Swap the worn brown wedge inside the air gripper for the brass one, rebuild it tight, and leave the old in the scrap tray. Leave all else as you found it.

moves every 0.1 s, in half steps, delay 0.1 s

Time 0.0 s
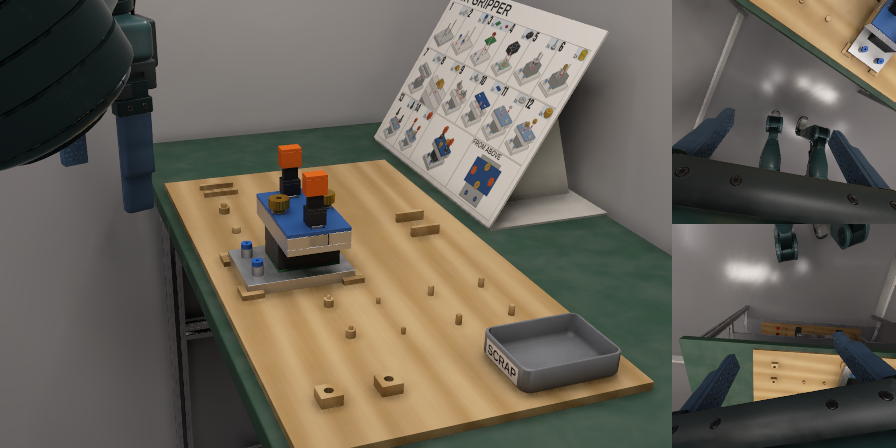C524 R457560408500600500440500580110e467517334 L425560499500600500560500420110e352517514

hold
B504502504
B513508515
B525516529
B537524542
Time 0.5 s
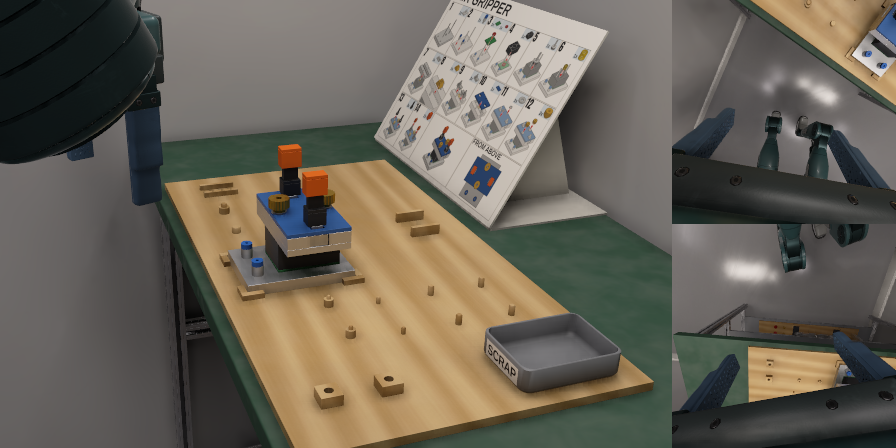C524 R458560414500600500438500578110e469517338 L424560504500600500562500422110e351517517

B545529551
B550532556
B550533556
B547531553
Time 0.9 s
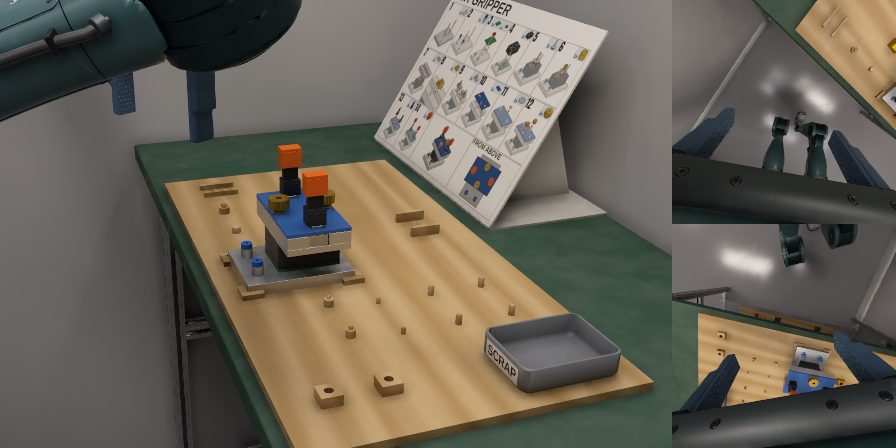C524 R461560452500600500427500568110e482517375 L413560537500600500573500432110e340517535

B539526545
B530519536
B518511521
hold
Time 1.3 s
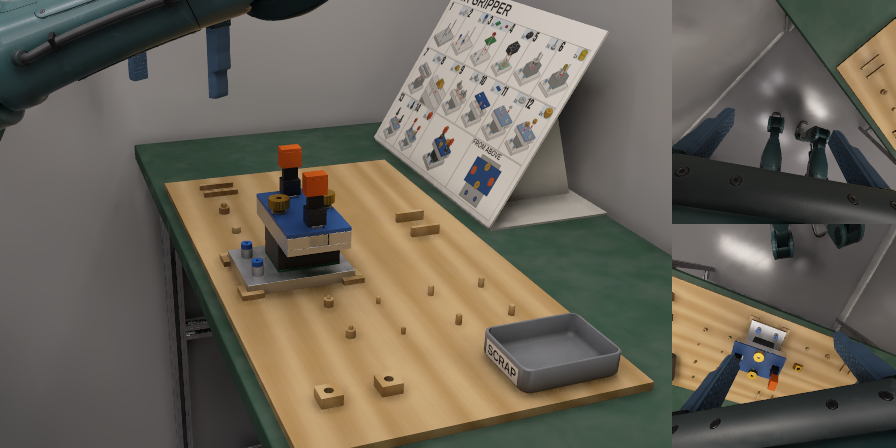C524 R458560484500600499419500558110e490517414 L401561561500600499581499442110e327517552

hold
hold
hold
hold
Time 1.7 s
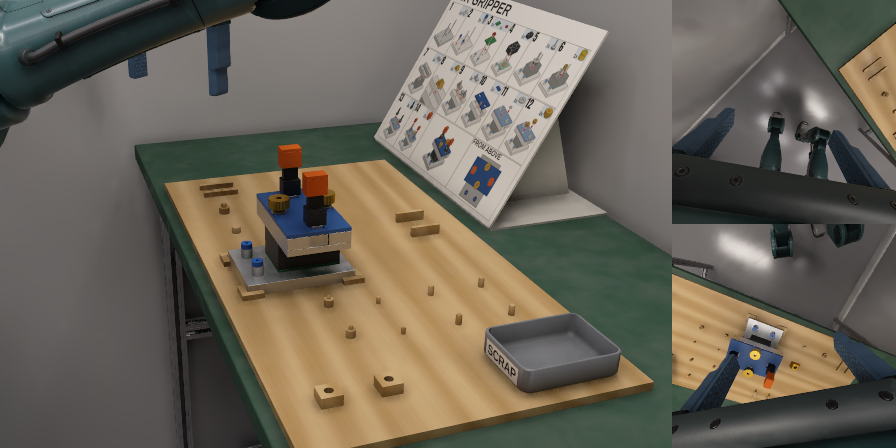C524 R458560484500600500419500558110e490517417 L400560561500600500582500442110e326517554

hold
hold
R524510512500514500460
R551522526500530500460
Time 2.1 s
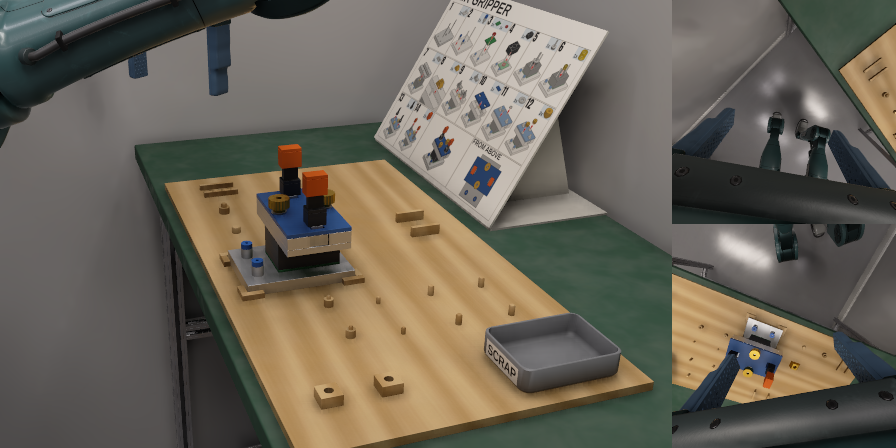C524 R458560484500600500419500559110e491517417 L400560562500600500582500442110e326517554

R571532535500542500460
R582538539500548500460
R586538540500550500468
R584536540500548500500e501508520
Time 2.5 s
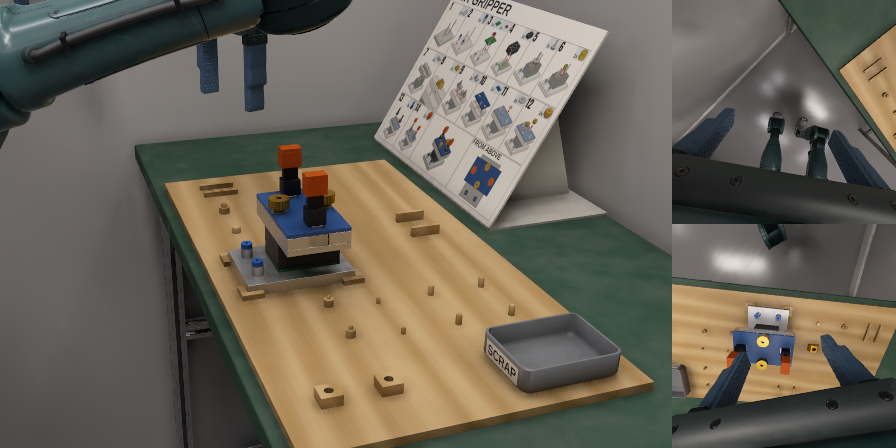C524 R474567492499600500442500581078e492520419 L400560562500600500582500442110e326517554

R569532533500540500500
R549522526502530498500
R527512514502516498500
hold
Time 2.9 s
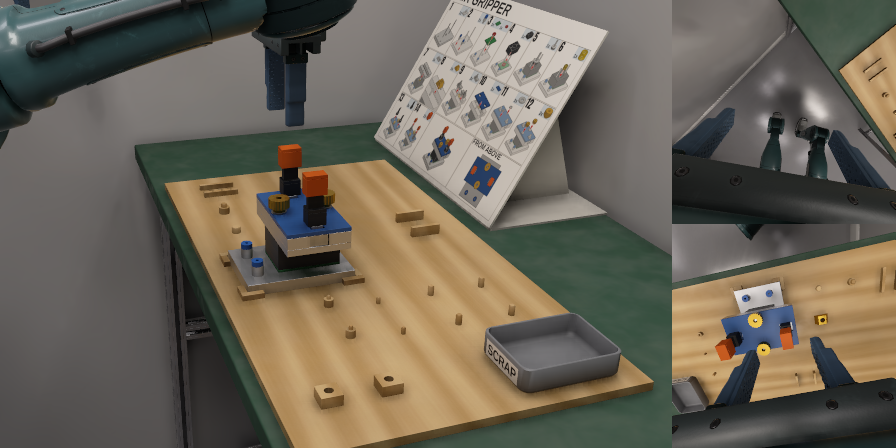C524 R487573498500600500465500594060e492522423 L400560562500600500582500442110e326517554

hold
R498500500500500500500
R500504500500500500474
R500528502500502500500
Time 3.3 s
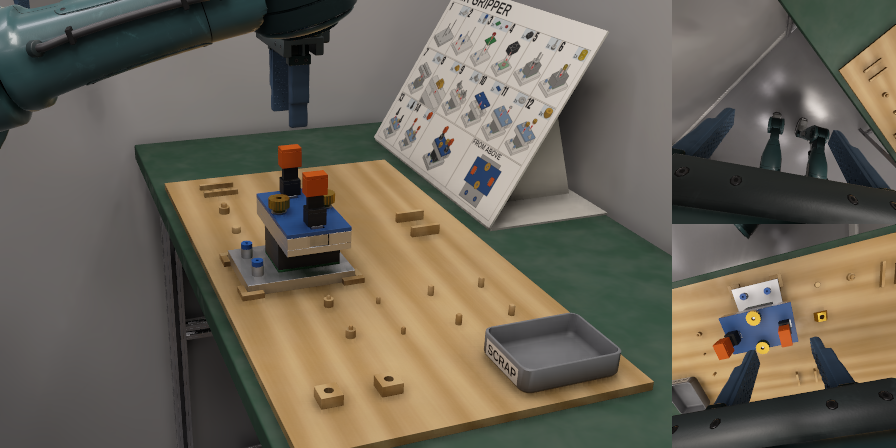C524 R488573498500600500466500594060e492523423 L400560562500600500582500442110e326517554

R501554504
R501574504500502500500
R500580502
R500572500
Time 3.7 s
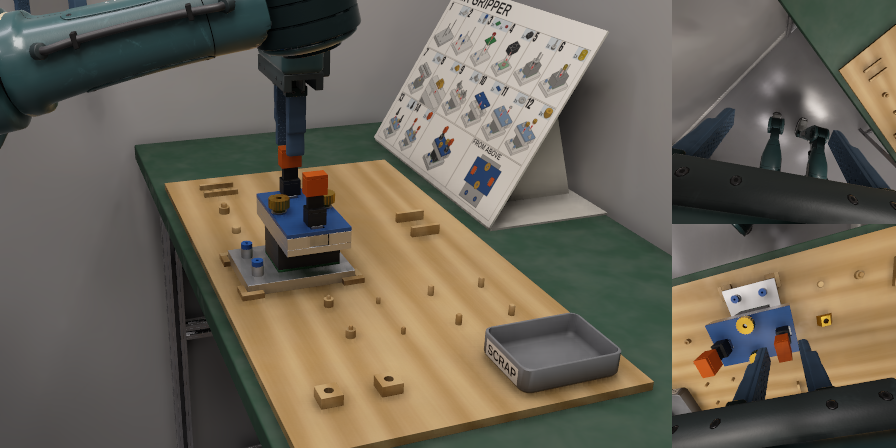C524 R488586499500600500467500595034e493526424 L400560562500600500582500442110e326517554

R500556498e502514502
R500536500
R498516500
hold
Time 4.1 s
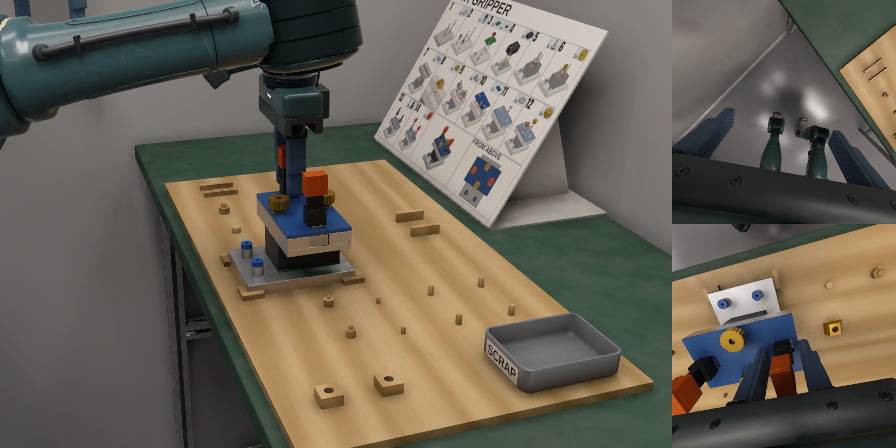C524 R488596499500600500468500595034e494530424 L400560562500600500582500442110e326517554

R500502500
R500500500500500500476
R500500500
hold
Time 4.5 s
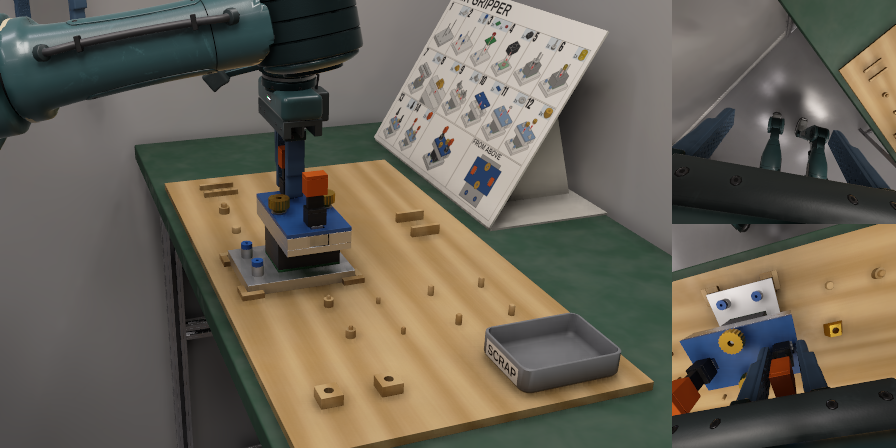C524 R488597499500600500467500595024e494531425 L400560562500600500582500442110e326517554

hold
hold
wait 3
R500482500
R500460500
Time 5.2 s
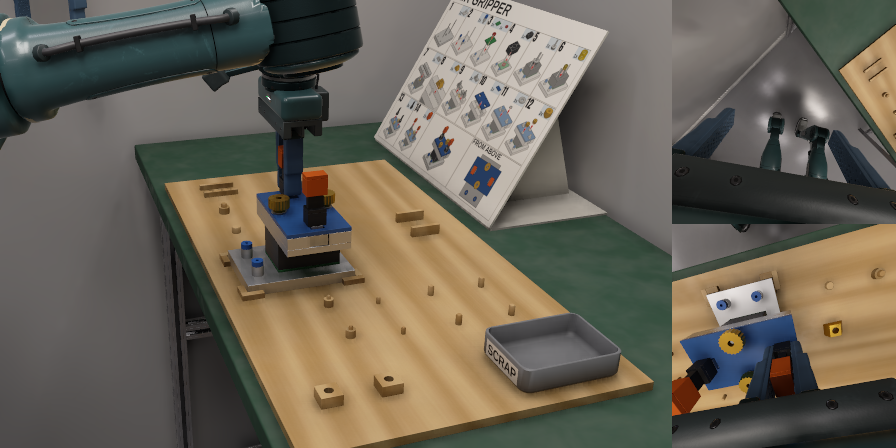C524 R488597499500600500468500595017e494531425 L400560562500600500582500442110e326517554

R500440500
R500440500
R502450500
R500462500
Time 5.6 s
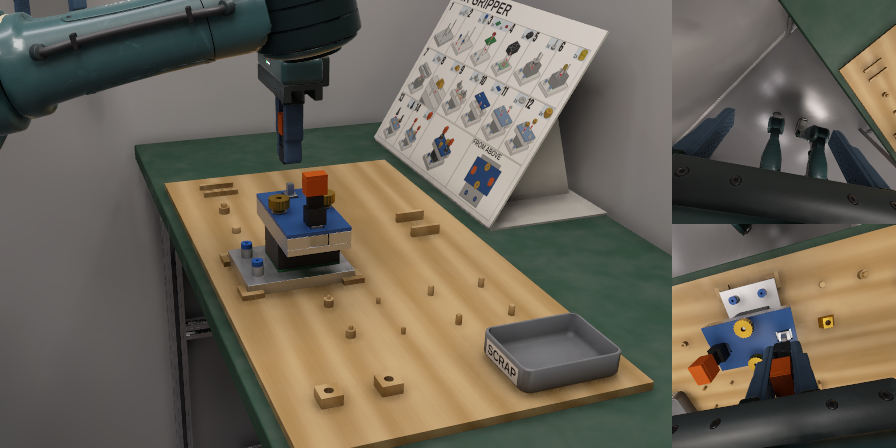C524 R488585499500600500467500595017e493527424 L400560562500600500582500442110e326517554

R500480500
hold
hold
R494494513
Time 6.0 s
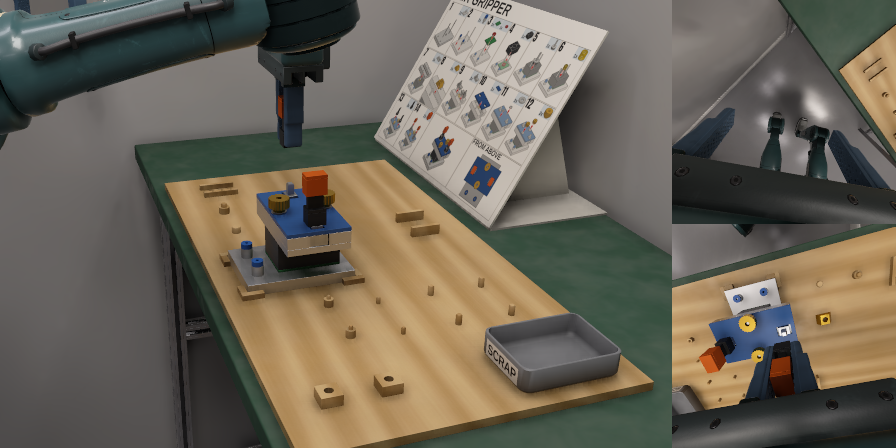C524 R488581499500600500468500595017e493526423 L400560562500600500582500442110e326517554

R486492527
R475512545
R468540560e489504565
R467562567e487512567
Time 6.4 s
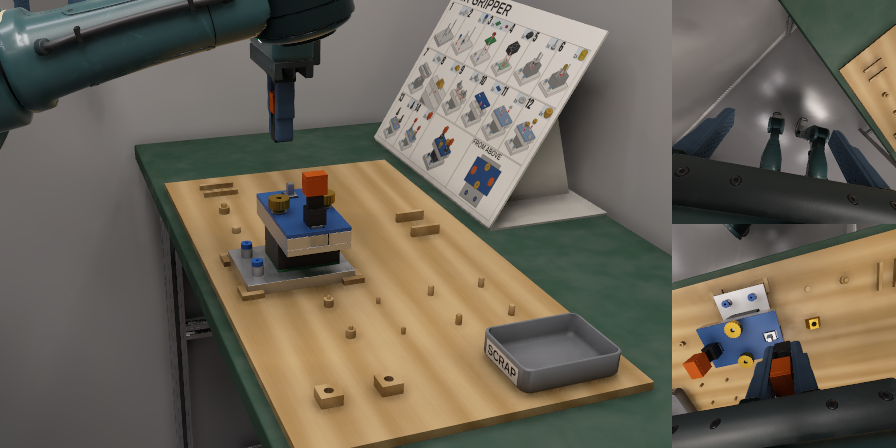C524 R484583506500600500467500595017e492525429 L400560562500600500582500442110e326517554

R468570562
R472580551
R478586540
R486592525
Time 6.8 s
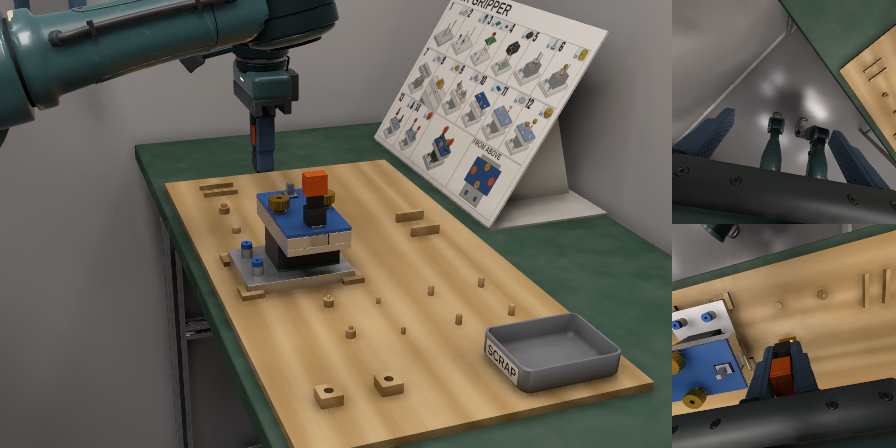C524 R478598518500600499468501595017e489530444 L400560562500600500582500442110e326517554

R494590511502498500500
R498570502
R500544498
R500522498
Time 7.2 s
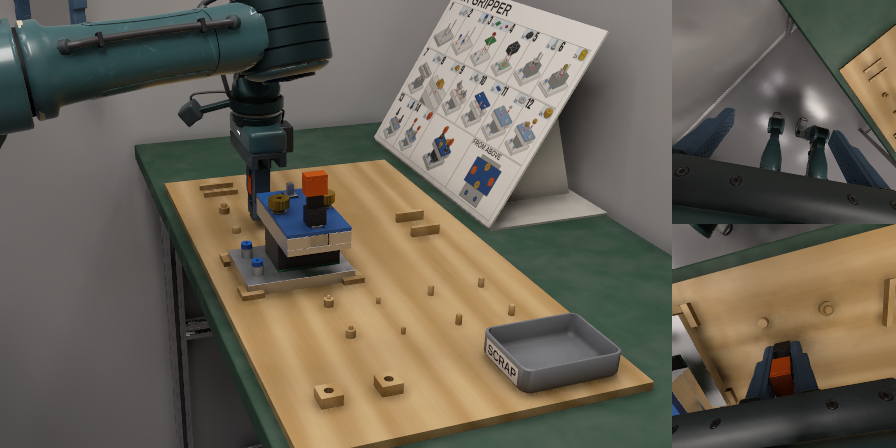C524 R477615521500600500467500594017e488539449 L400560562500600500582500442110e326517554

R500508500500500500511
hold
hold
hold
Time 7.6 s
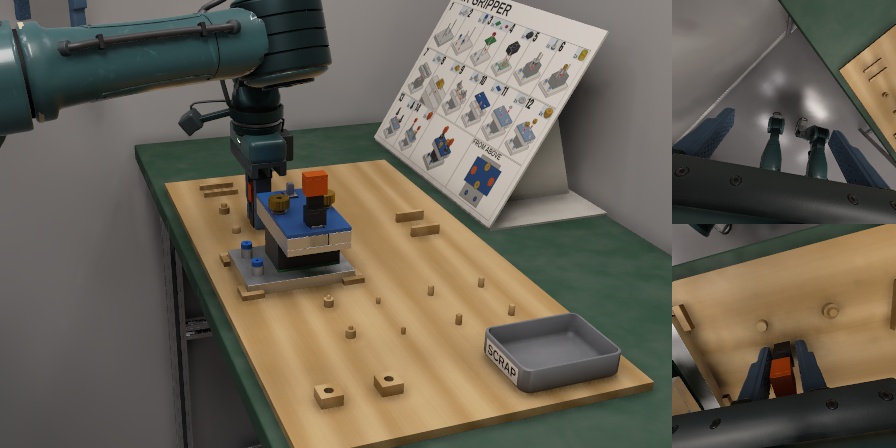C524 R477617521500600500467500594028e488540449 L400560562500600500582500442110e326517554

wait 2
R500466500500500500506
R500432500e500460490
R502408500
R503398493
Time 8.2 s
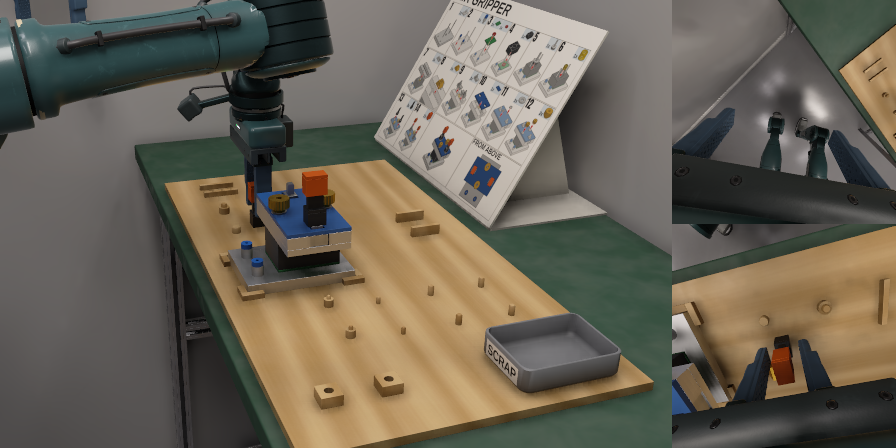C524 R477610521500600500467500594034e488536448 L400560562500600500582500442110e326517554

R512404474
R524416449
R534438425
R539458410
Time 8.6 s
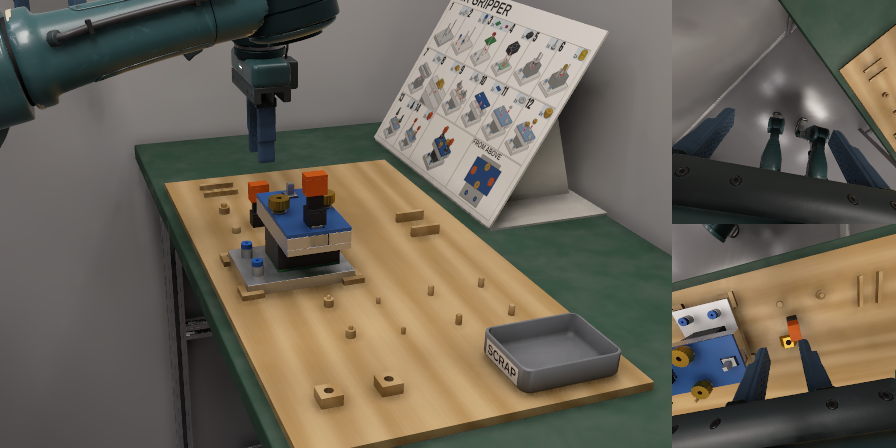C524 R479590515500600500467500594034e489527440 L400560562500600500582500442110e326517554

R542474401e517494400
R544482401
R544486401
R543486405
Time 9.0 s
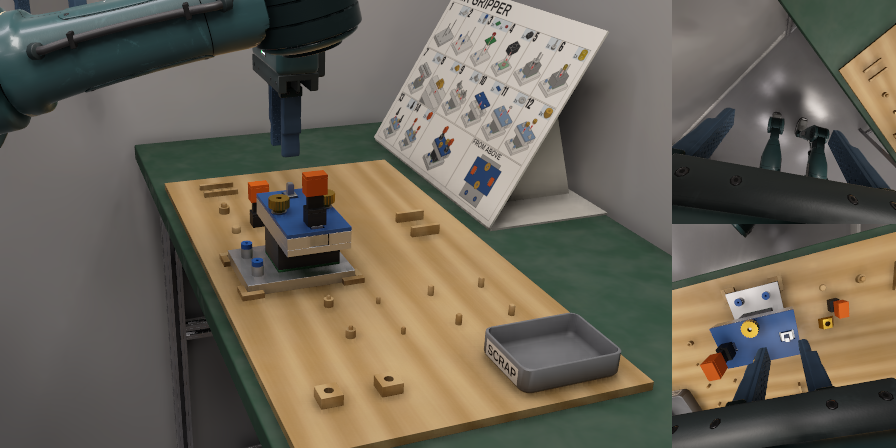C524 R488583495500600501467499594034e493526419 L400560562500600499582500442110e326517554

R535488421
R526492439
R513496467
R505500491
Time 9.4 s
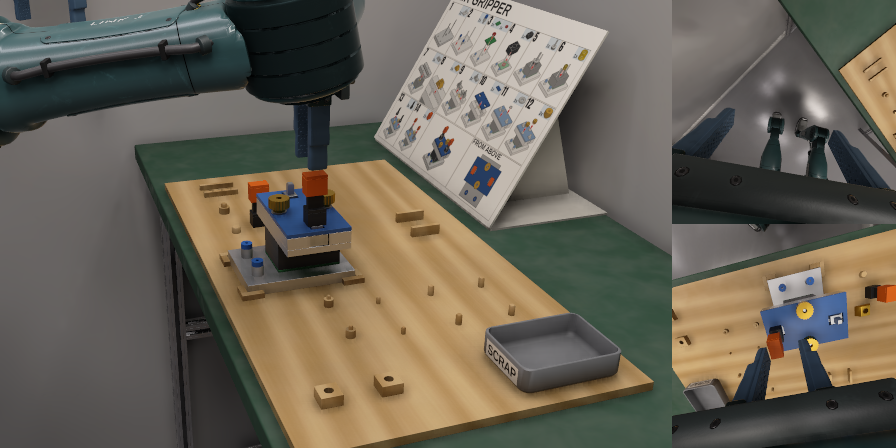C524 R495580477500600501467499594034e493530402 L400560562500600500582500442110e326517554

hold
hold
R500520500
R500540500
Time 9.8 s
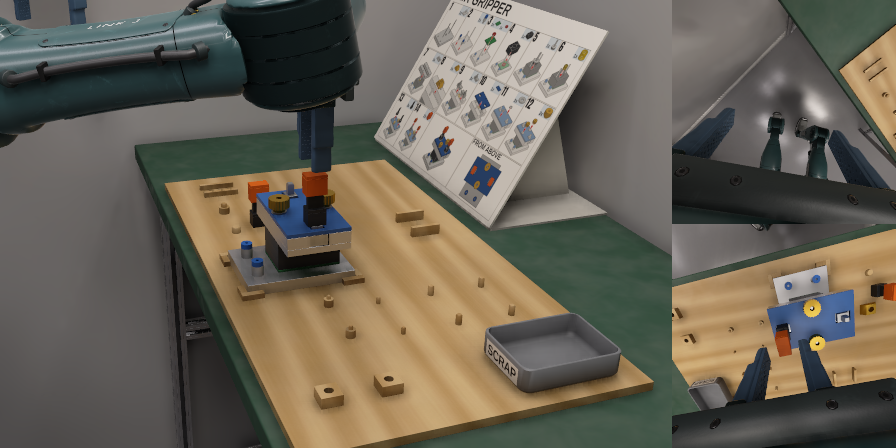C524 R496580476500600500467500594034e493531401 L400560562500600500582500442110e326517554

R500556500
R500558500e502512498
R500550500e500504502
R500538500e501504504
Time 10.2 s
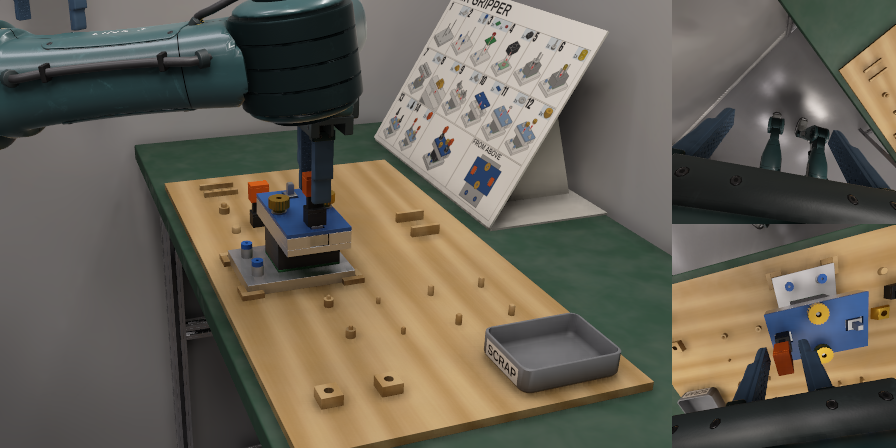C524 R496591476500600500467500594034e493533401 L400560562500600500582500442110e326517554

R500524500e502508498
R500514500
hold
hold
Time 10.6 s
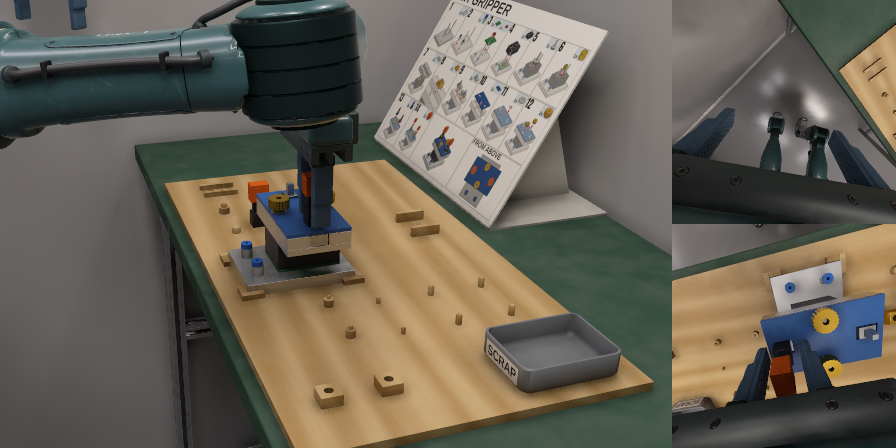C524 R496597476500600500467500594034e494534401 L400560562500600500582500442110e326516554

R500500500500500500476
hold
hold
hold
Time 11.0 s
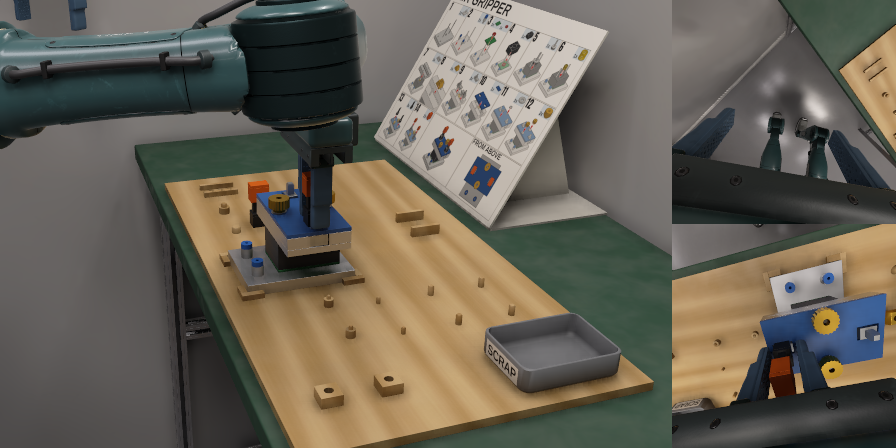C524 R496597476500600500467500594024e494535401 L400560562500600500582500442110e326516554

hold
hold
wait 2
R500480500
R500460500
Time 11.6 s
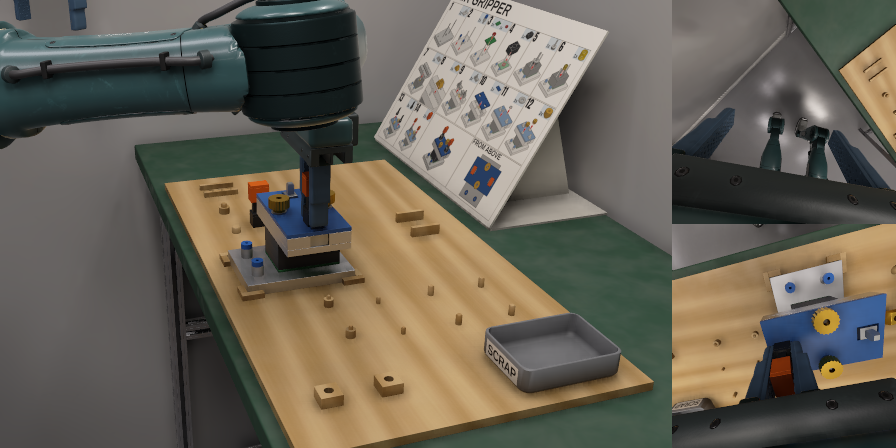C524 R496597476500600500467500594017e494535401 L400560562500600500582500442110e326516554

R500442500
R500440500
R500448500500500498500
R500462500
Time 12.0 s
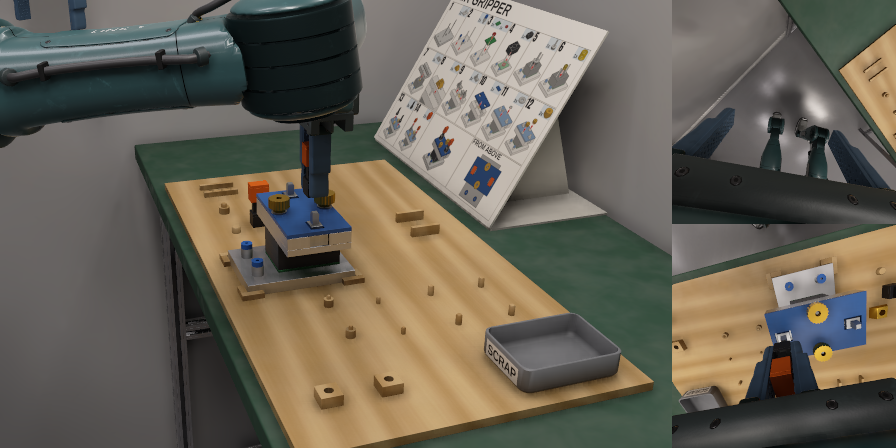C524 R496586476500600500467500594017e493532401 L400560562500600500582500442110e326516554

R500482500500500500500
hold
R500500500
hold
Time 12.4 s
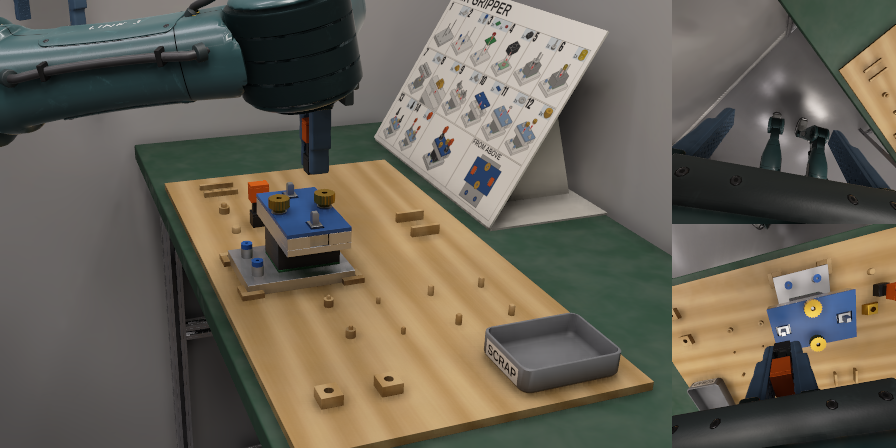C524 R496581476500600500467500594017e493531401 L400560562500600500582500442110e326516554

R502498498
R507490491
R515484479
R528506463
R538538449
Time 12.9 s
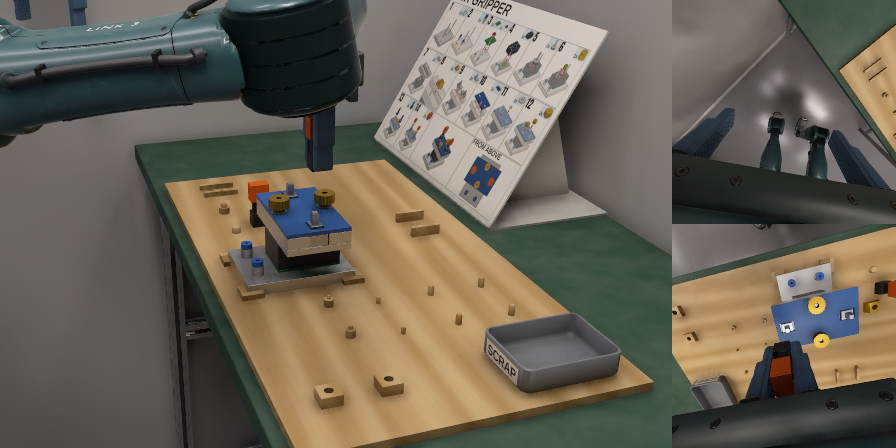C524 R498580474500600500467500594017e493531399 L400560562500600500582500442110e326516554

R541564444
R538574447
R529582456
R521590468
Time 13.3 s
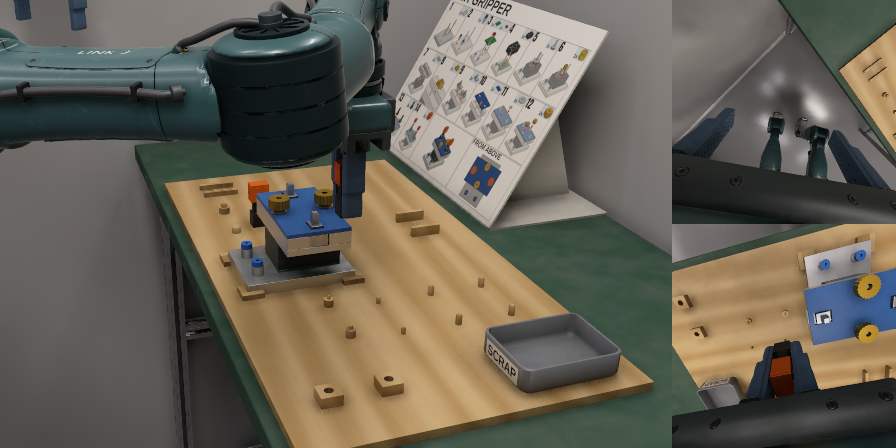C524 R506591463500600500467500594017e491538389 L400560562500600500582500442110e326516554

R511594482
R505588493e501508506
R502568500e504502510
R500544502e503502508
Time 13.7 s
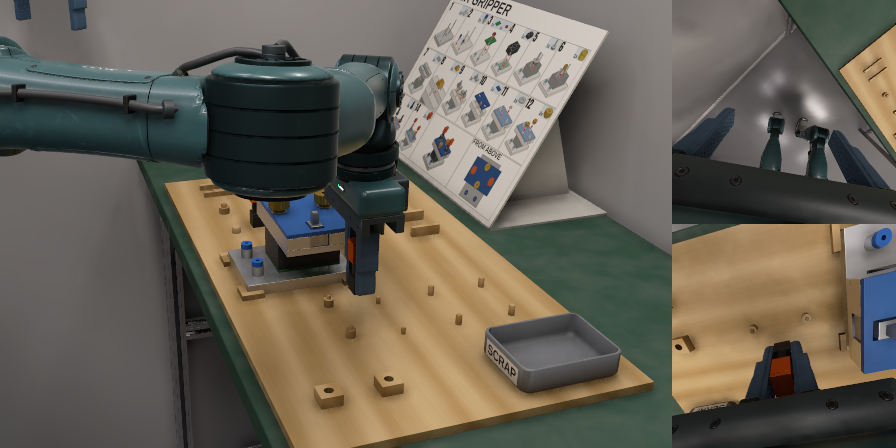C524 R509611458500600500467500594017e490542387 L400560562500600500582500442110e326516554

R498522500
R500506500500500500511
R500500500
hold
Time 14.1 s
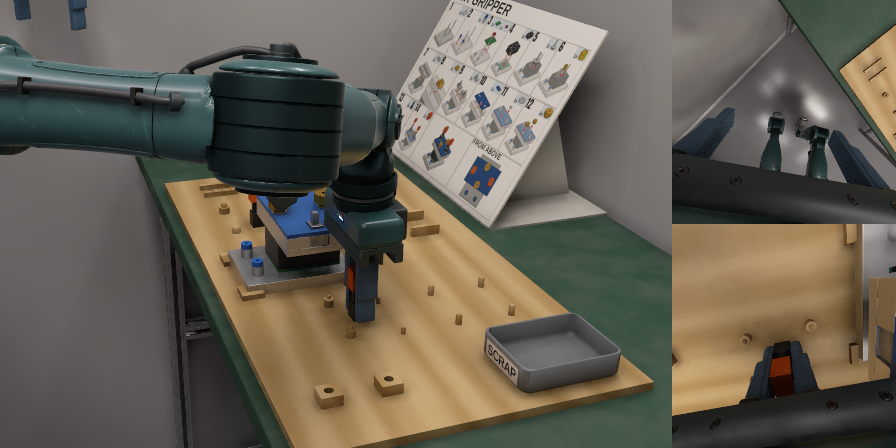C524 R509617458500600500467500594021e491542388 L400560562500600500582500442110e326516554

hold
hold
hold
R500470500500500500508
R500438500
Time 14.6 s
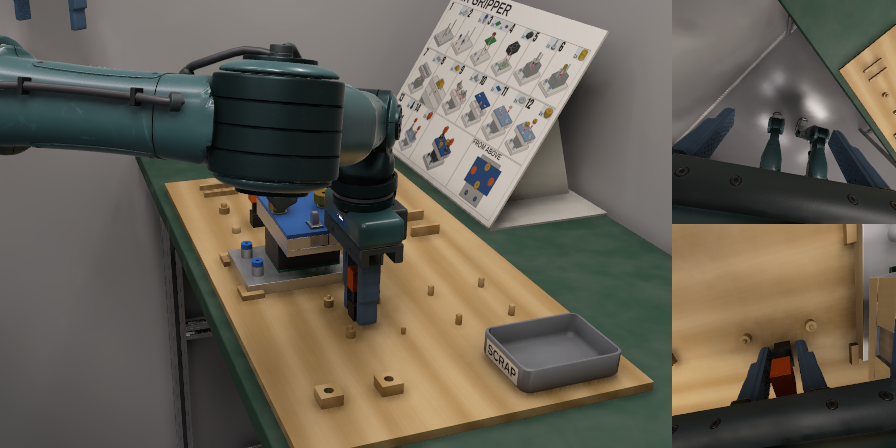C524 R509617458500600500467500594028e491542388 L400560562500600500582500442110e326516554

R500416500500502500500
R500410500500506500500
R499422506500526500500
R496444513500552500500
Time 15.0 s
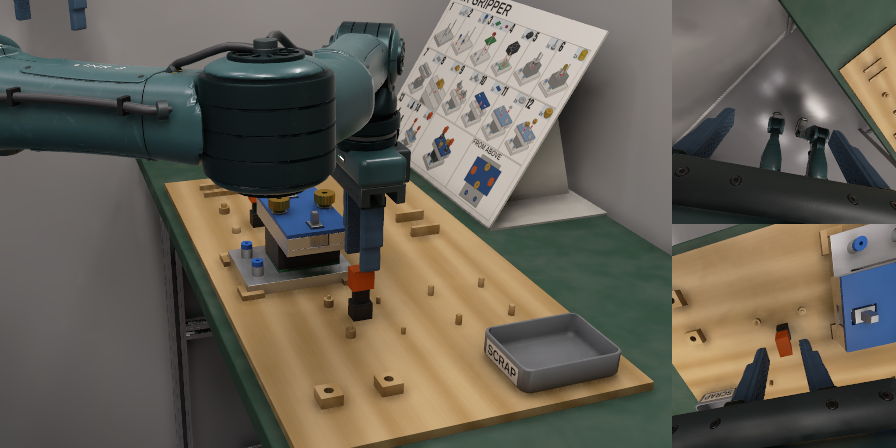C524 R509599459501600501471500596036e489541385 L400560562500600500582500442110e326516554

R495470519498578500500
R494488521500594502500e506482521
R492496524500600502500
R492496524500602500500
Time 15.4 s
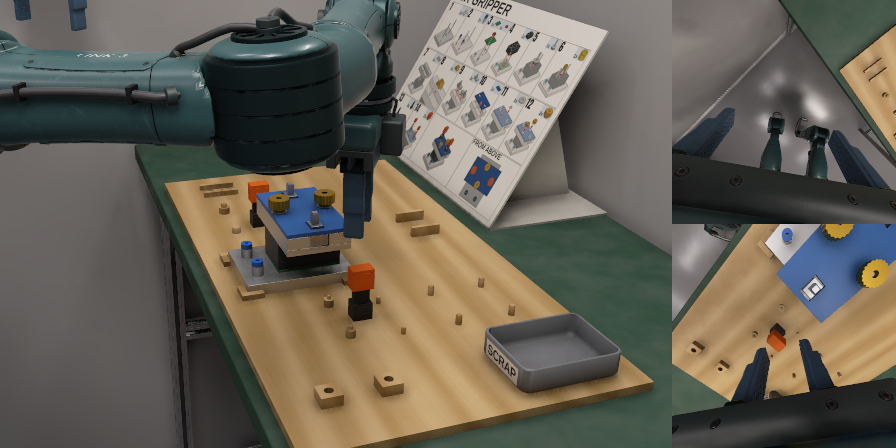C524 R508593463500600500530500596036e491538388 L400561562500600500582500442110e326517554

R492500526500604500500
R492500526500604500500
R492498524500604500500
R492498524500602500500
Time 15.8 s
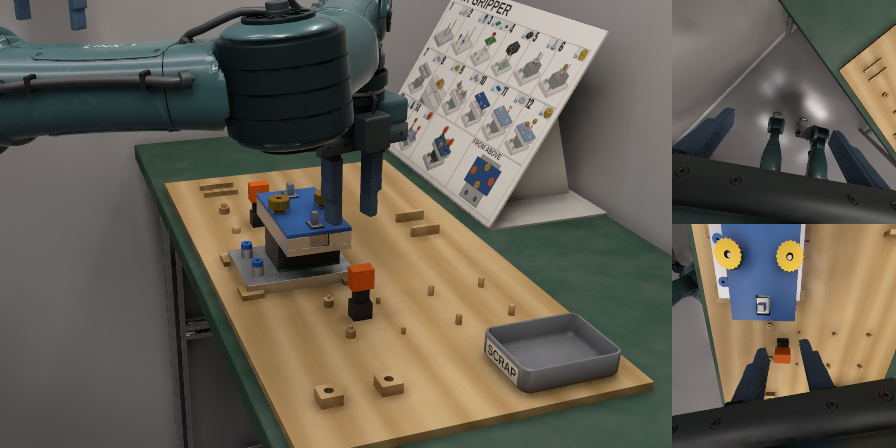C524 R506592468500600500588500548036e492536393 L400560562500600500582500442110e326517554

R492498524502602500500e503486520
R492500524502604500500
R492498524500604500500
R492500524500604500500
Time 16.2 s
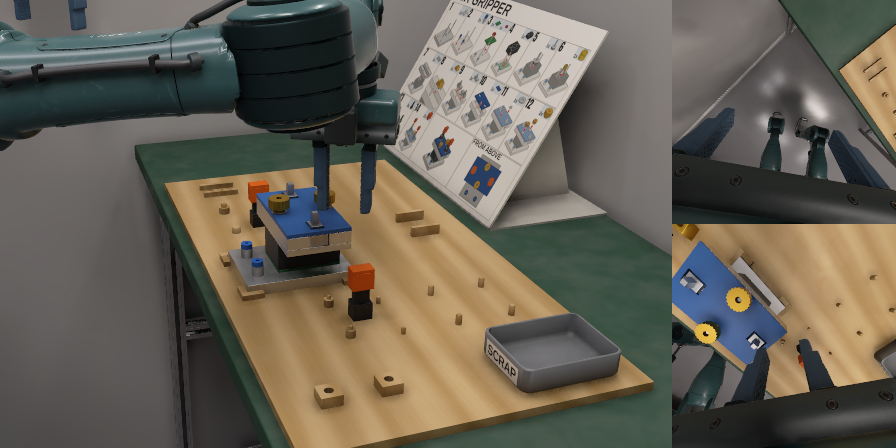C524 R504592473500600500597500474036e493534398 L400560562500600500582500442110e326517554

R492498526500604500500
R492498526500604500500e502486524
R492498524500602500500e501486520
R492498524500602500500e502490522
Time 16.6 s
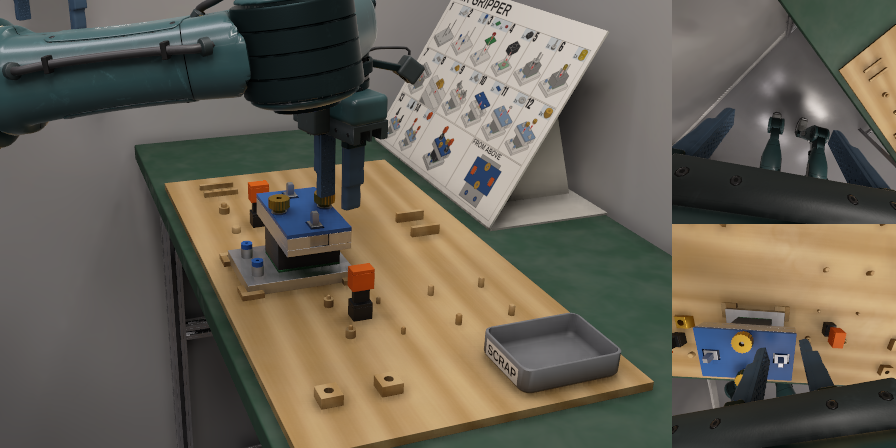C524 R502592478501600500552500414036e494532403 L400560562500600500582500442110e326517554

R492498524500604500500e501490520
R492498524500604500500e500486522
R492498524500604500500
R492498524500604500500
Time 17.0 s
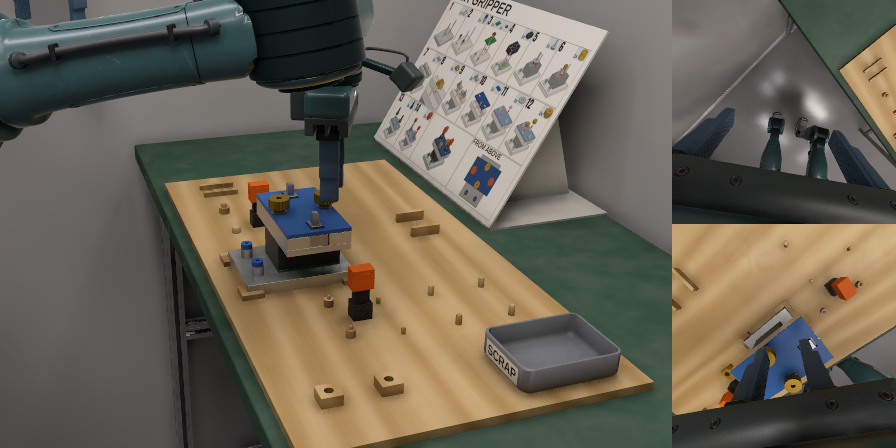C524 R501591484501600500478500403036e494529408 L400560562500600500582500442110e326517554

R492500524500602500500
R494500523500600500500
R495498519502582500500e497486521
R496498513502558500500
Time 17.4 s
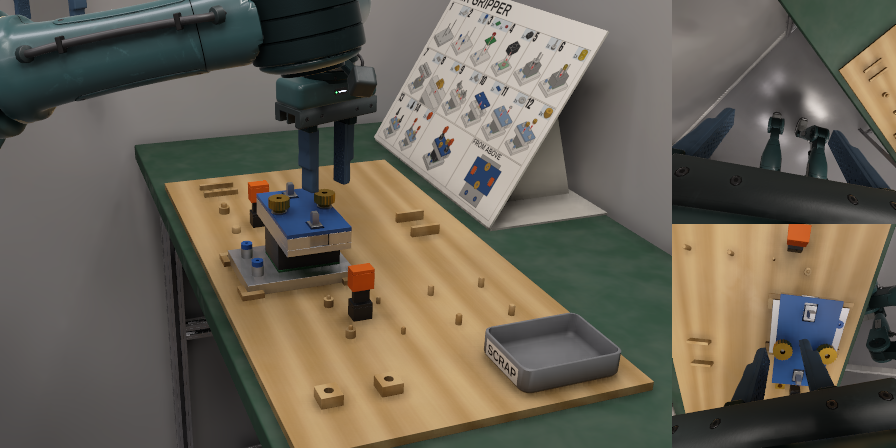C524 R499591489500600500418500443036e494528413 L400560562500600500582500442110e326517554

R497498507500532500500
hold
hold
hold
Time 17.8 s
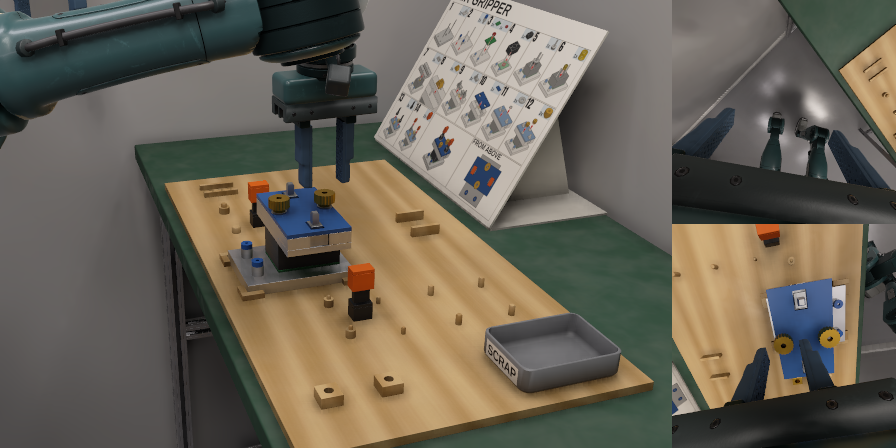C524 R499591490501600500408501461036e493526415 L400560562500600500582500442110e326517554

hold
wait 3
R500504498500508500500
R500508498500514500500
R502510500500516502500
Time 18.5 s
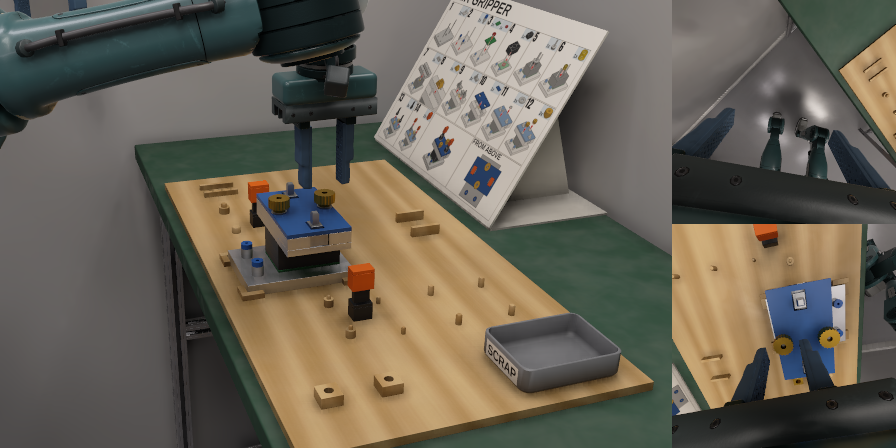C524 R499591490501600500407501464036e493526415 L400560562500600500582500442110e326517554

R502510500500516502500
R500516500500512500500
R500520500500506500500
R500516500
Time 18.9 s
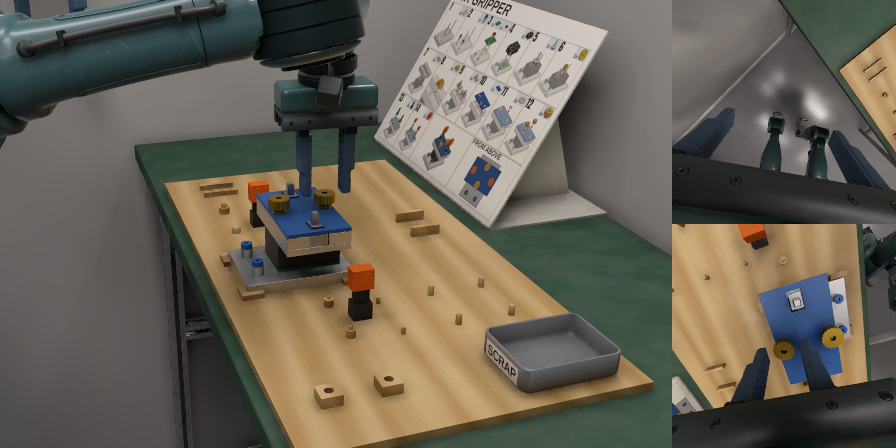C524 R499594490500600500404500473036e494527415 L400560562500600500582500442110e326517554

R500510500
hold
R500502500
R500500500500500500481
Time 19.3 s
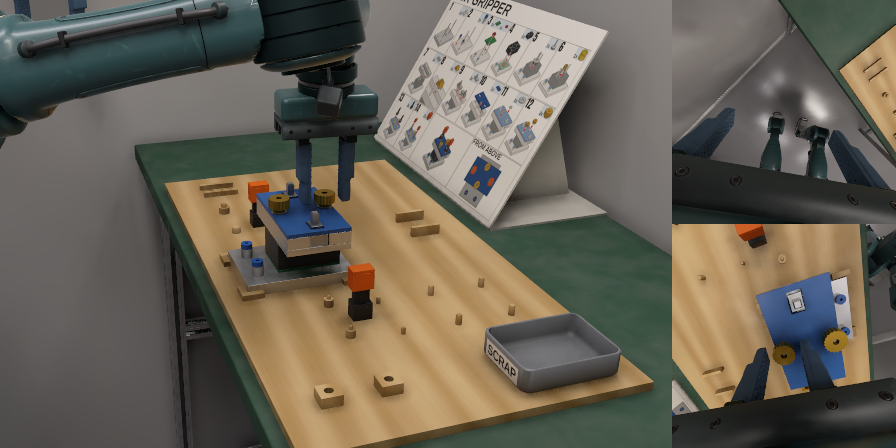C524 R499596490500600500404500474036e494528415 L400560562500600500582500442110e326517554

hold
R500500500
hold
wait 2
R500500500500452500490
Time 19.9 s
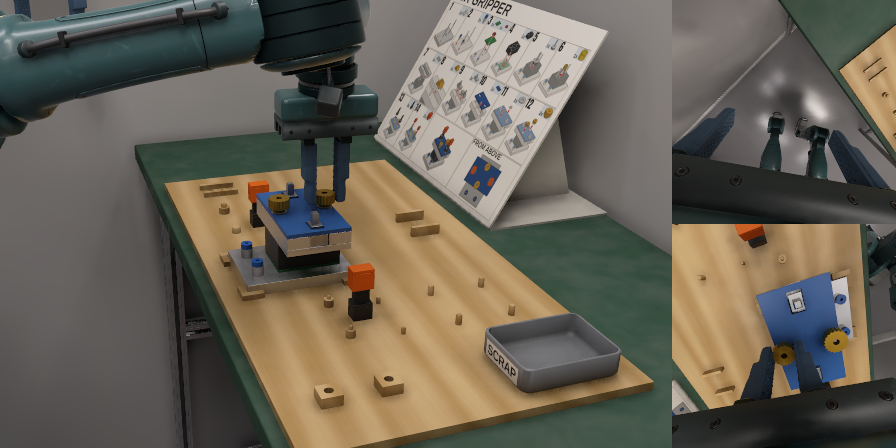C524 R499596490500600500404500474024e494528415 L400560562500600500582500442110e326517554

R500500500500402500500
R500500500502382500500
R500500500502378500500e500500500
R500500500502380498500
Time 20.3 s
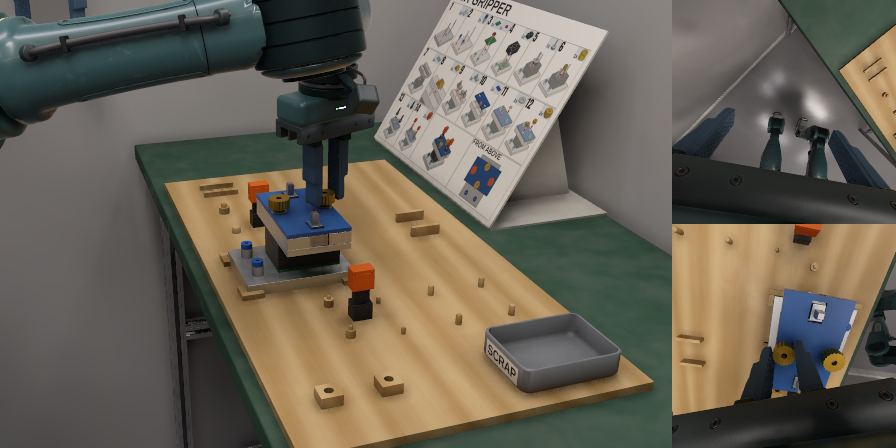C524 R499596490500600500433500425024e494530415 L400560562500600500582500442110e326517554

R500500500502382498500
R500500500502380500500
R500500498500380500500
R500500498500380500500e500500500
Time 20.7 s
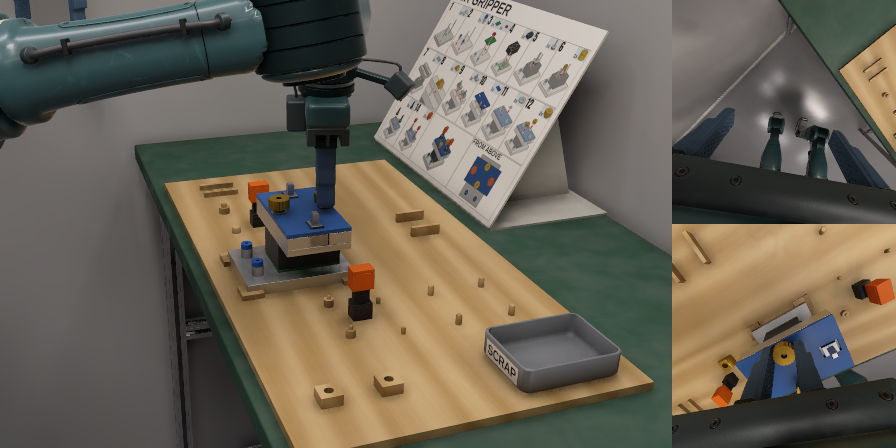C524 R499596490500600500516500401024e494530415 L400560562500600500582500442110e326517554

R500500498500382500500
R500500498500380500500
R500500498500380500500
R500500498500378500500
